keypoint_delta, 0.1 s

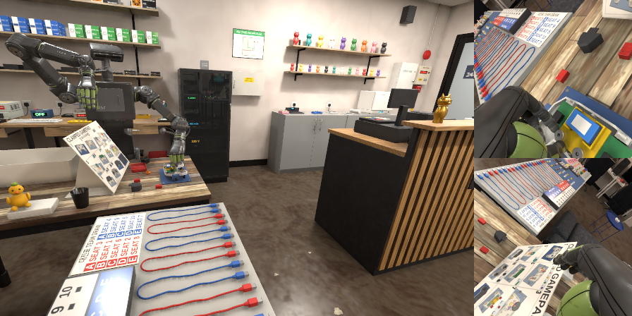R -710 137 1132, 0 100 0, 41 0 -91, 96, tips 15 -12 123, 21 106 124, 4 106 125, -13 107 122, -28 104 102. L -314 439 1117, 1 100 2, 4 -2 100, 3, tips 15 -34 124, 16 -61 124, 6 -43 73, -10 -40 65, -21 -39 59. Base. Camera 1244, 1 32 95, 100 -4 0

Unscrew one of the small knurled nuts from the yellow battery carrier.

R500500499499500501499501501 L498499499502500493496499502t501499500i500501501m500500501r500500501l500500501 B500500500
